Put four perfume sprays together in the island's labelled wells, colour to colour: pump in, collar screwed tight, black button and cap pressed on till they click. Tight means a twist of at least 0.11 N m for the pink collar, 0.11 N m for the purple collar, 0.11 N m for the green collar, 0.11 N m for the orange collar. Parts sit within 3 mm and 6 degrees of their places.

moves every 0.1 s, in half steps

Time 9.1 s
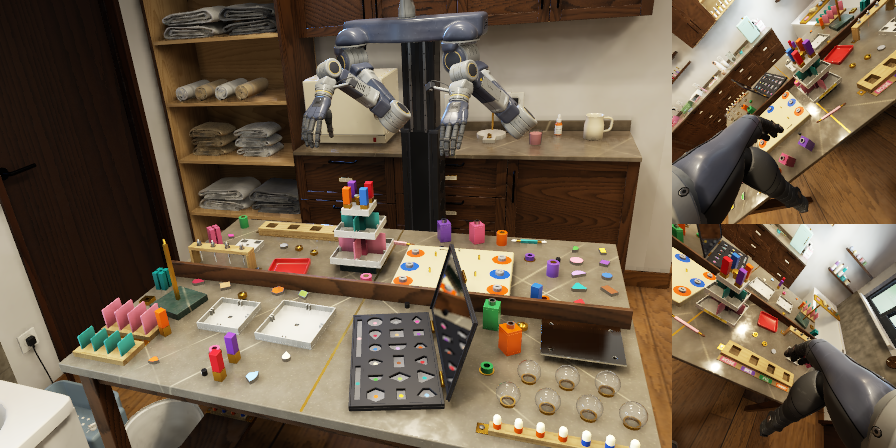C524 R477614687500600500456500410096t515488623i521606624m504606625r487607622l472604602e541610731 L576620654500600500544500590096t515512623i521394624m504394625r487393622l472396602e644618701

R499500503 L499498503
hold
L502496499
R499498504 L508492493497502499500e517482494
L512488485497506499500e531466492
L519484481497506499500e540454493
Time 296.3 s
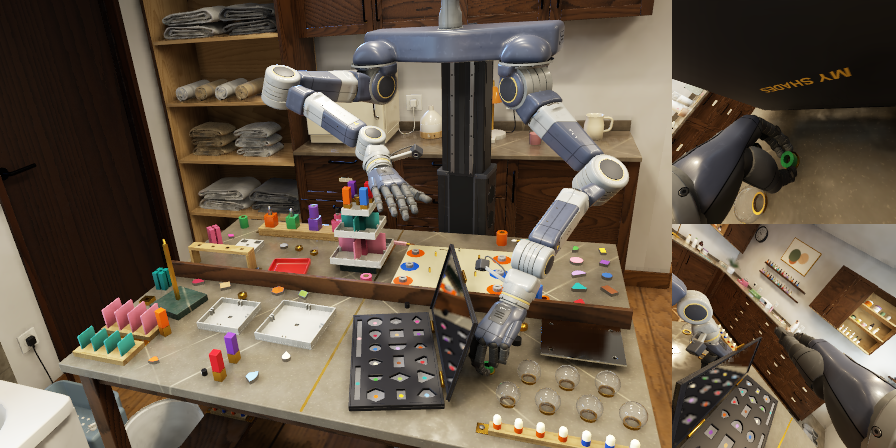C524 R523619513508588454515453413029t572588585i523635607m503628620r483633607l461618590e457555603 L561683471497600497577504564019t515472624i524438625m506438625r490460565l479461559e640613538

Rt480414546i490467521m502403472r507401485l515425502 Lt500494499m500501499l501500497
Rt442412531i494476513m503434453r506422456l517427469 Li499503499m500503499r500500497l500500498
Rt445442513m502477463r504465453l507456458 Lt501496499l500500498
Rt465468499 Lr500499498
Rt488489497m500499494l504500493
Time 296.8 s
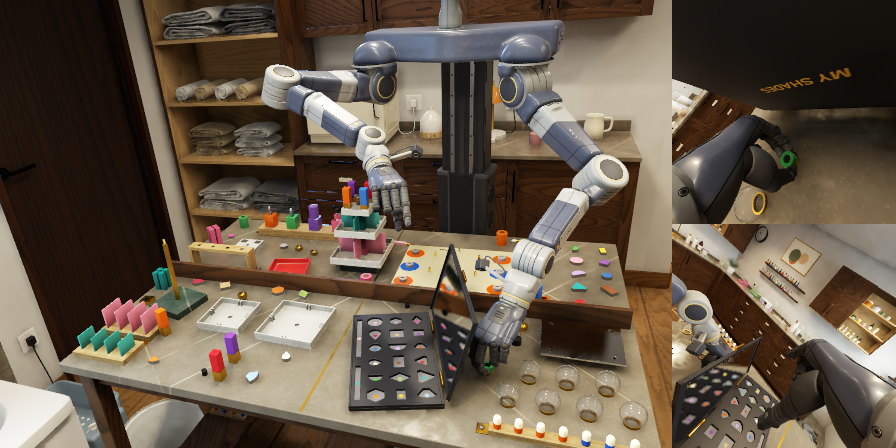C524 R523619513508588454515453413069t519490624i515606624m506544578r490540570l478539562e457555603 L561683471497600497577504564019t515472624i524438625m506439625r490459562l479460556e640613538

Rt495495498m500500496r500500495l502500497 Lt501492498i499504499m500503499
Re491526508 Lt501486496i499507498m500506498r500499499l500499499
Rr500500498e488554512 Lt501482495i499509497m500508497r500499497l500499498
Rr500500499l500500499e485566517
Re488566518 Li498510497l500499498
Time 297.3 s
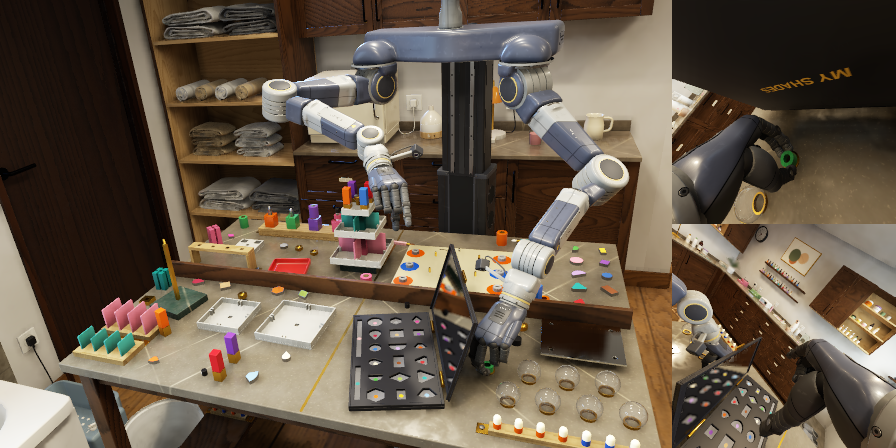C524 R523619513508588454515453413072t515487623i515605624m506544575r490540566l479539560e455564606 L561683471497600497577504564017t515471624i524439625m506439625r490458559l478459554e640613538

Re493570518 Li498509497r500499497l500499498
Re498568516 Ll500499498
hold
hold
hold
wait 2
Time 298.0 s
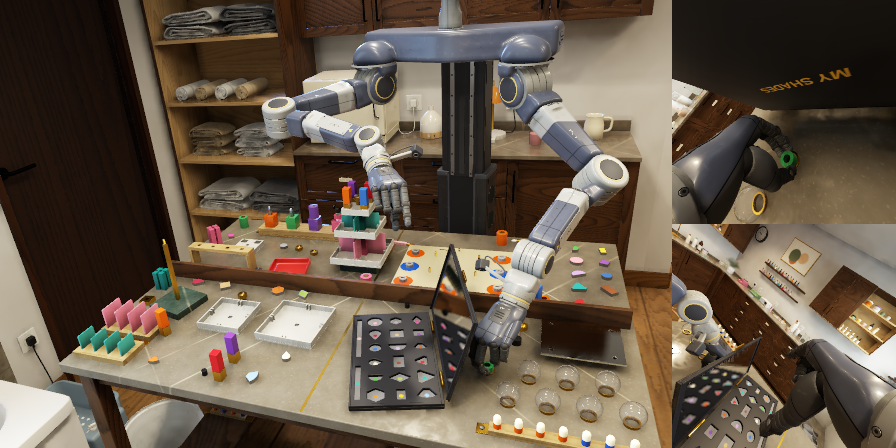C524 R523619513508588454515453413072t515487623i515605624m506544575r490540566l479539560e454576609 L561683471497600497577504564017t515471624i524439625m506439625r490457556l478458551e640613538

hold
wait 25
R508482503502498499500t500501501 L501474502
R520466502502494499500t500504501i500497501 L503450507e518480492
R545470505506488499500 L517444534
R569486503510482498500t500505501i500497501 L532454565
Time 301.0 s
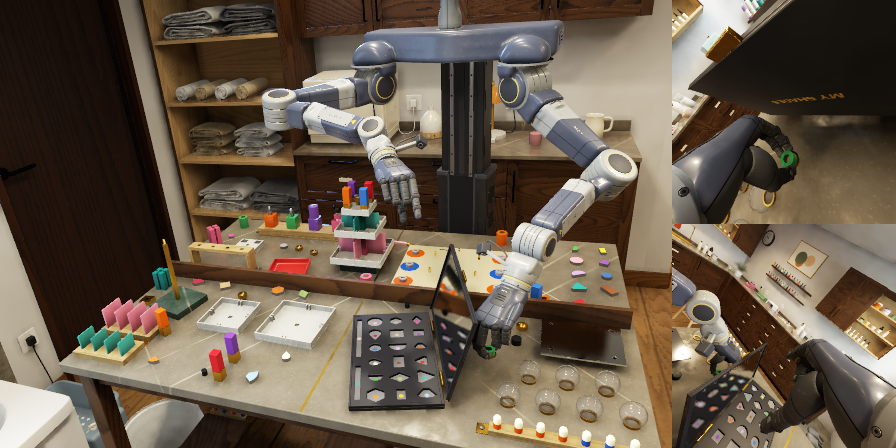C524 R530614513511590458520456412067t515491624i515603625m506544575r490540566l479539560e455570606 L563674476497600496577505564017t515471624i524439625m506439625r490457556l478458551e645610539

R580494503510480498500t500506502i500497501 L542464584
R580498505510480498500t500505501i500495501 L545472592e560508566
R580498505512478497500t500507501i500494501m500500499l500500499 L542474595
R580498503511478495500t500501500i500498500 L534474596
R577498502509480496500t500502499i500497499e546462454 L521474595
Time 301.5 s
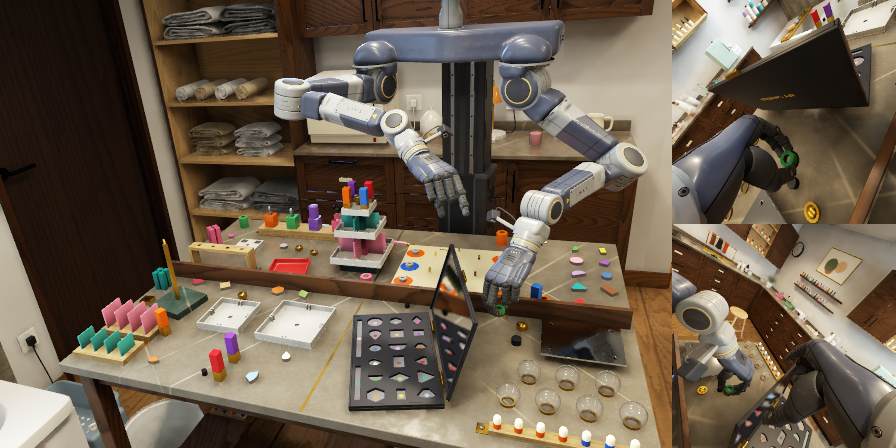C524 R551614514520593469535464414057t515498625i515597626m506544574r490540566l478539559e465561593 L573667498497600496577505564017t515471624i524439625m506439625r490457556l478458551e660613559

R573498504510480498500t500503500i500496500e547458458 L509474594
R566498507512478497500t500501500i500498500m500500501l501500501e546456465 L494474594
R558500508512478497500t500504500i500495500 L482476595e513500529
R544498507510480498500 L468476594e511486495
R532498508511480500500t500507500 L459474593e502486473
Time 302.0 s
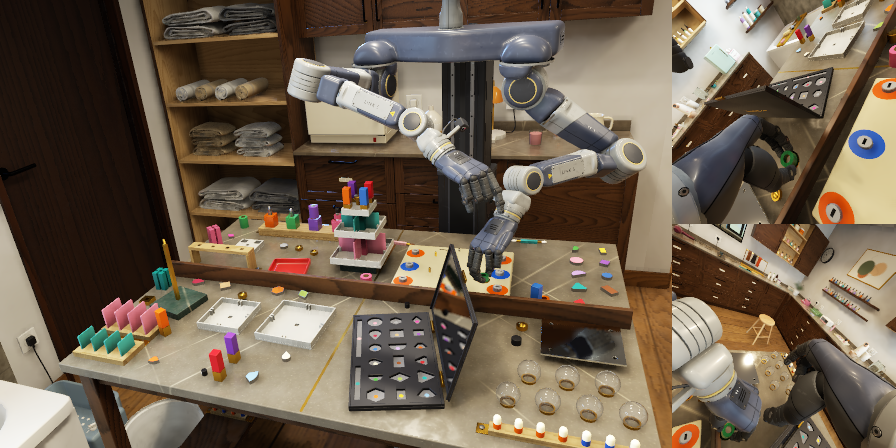C524 R569614515527595485553473420049t515503625i516590626m506544575r490540566l479539560e477549584 L570659525497600496577505564017t515471624i524439625m506439625r490457556l478458551e666614570

R522498510511480500500t500503500i500496500 L452474592e483508475
R512498512513480499500t500503500i500495500 L450476586e470518471
R498500516513478499500t500503500 L455478573e466524475
R485498517511478500500t499507500i499495500 L467484555
R475498517511478500500t499503500i499495500 L483492531
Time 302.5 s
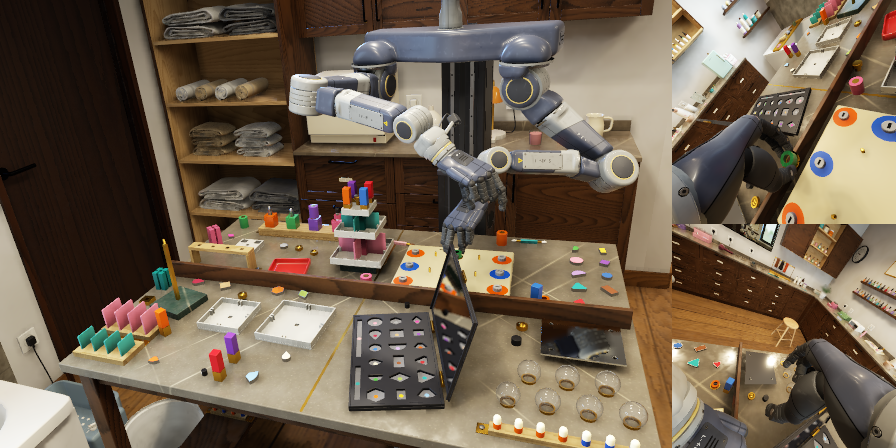C524 R570614518528596500566480428041t515508625i515584625m506544575r490540566l479539560e476558583 L559654543497600496577505564017t515471624i524439625m506439625r490457556l478458551e659618564

R467498519512478502500t500506500i500495500 L495496513
R455500521510478502500t500502500i500495500
R442500522510478502500t500506500i500495500e477524516 L501500502503500501500
R429500522512480503500t500503500i500495500
R425498523512478503500t500506500i500495500
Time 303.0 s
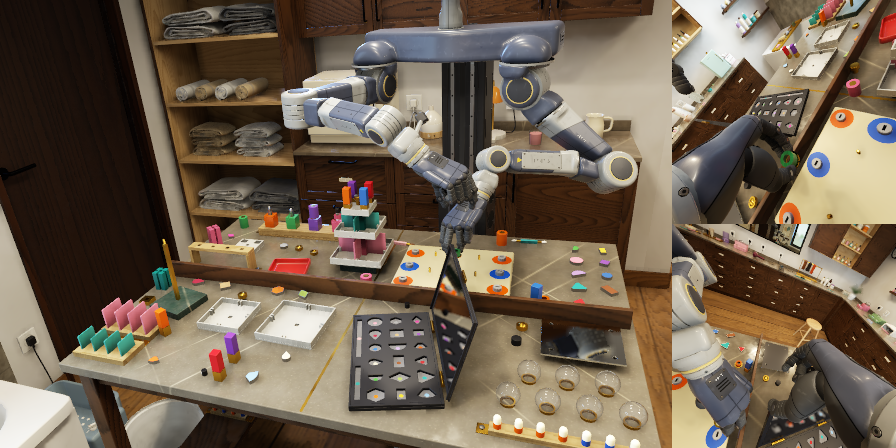C524 R554614524524596517581490442030t515515625i515576626m506544575r490540566l479539560e470566587 L559654544496600498577504564017t515471624i524439625m506439625r490457556l478458551e658619564

R423498524510478504500t500503500i500495500
R423500524510478504500t500504500i500495500e485504515
R425502523510480504500t500505500i500495500e487500514
R429504522510480504500t500505500i500495500e491504510
R436514518510482502500t500506500e497506503
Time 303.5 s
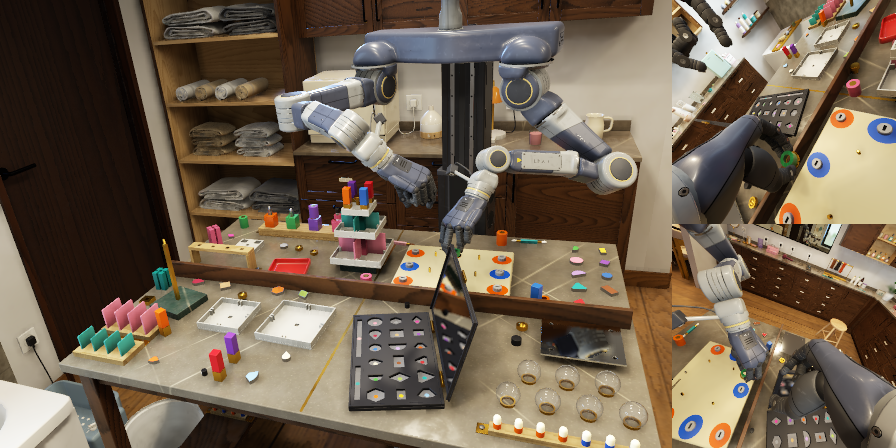C524 R533615530517594530591497459020t515521625i515569626m506544575r490540566l479539560e465569592 L559654544496600498577504564017t515471624i524439625m506439625r490457556l478458551e658619564

R448528516510486502500t500506500i500497500
R462544514506490504500t500506499i500494499m500500499l500500499
R476558510503492503500t500503500i499499500
R487572505
R497582503i500502500e511540495
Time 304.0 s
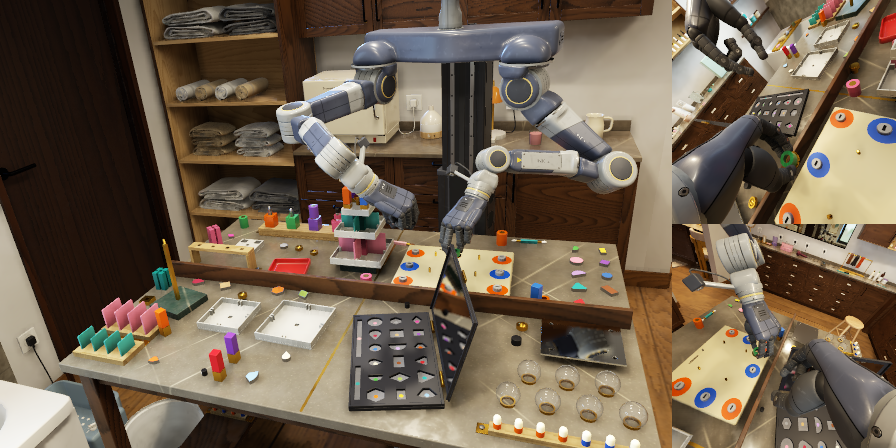C524 R526630533513593535594500465013t515527625i515567626m506544574r490540566l479539559e466576592 L559654544497600498577504564017t515471624i524439625m506439625r490457556l478458551e658619564

R502584504m500500501e512538497 Lt502483495i498510497m500506498l500500499
R501584502l500500501e516540496
R501586502e519544494
R501586502e522544495
R501586502e524542494
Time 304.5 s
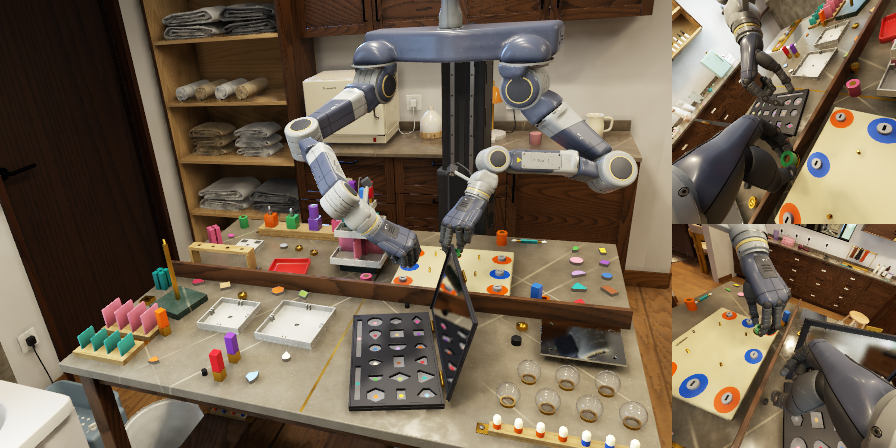C524 R526654533513593535594500465013t515527625i515567625m506544575r490540566l478539560e470587592 L559654544497600498577504564017t515471624i524439625m506439625r490457556l478458551e658618564

R499584503e527542493
R501584502e532542493
R502582504e535540491
R502572504e535536491
R499556503e532530489
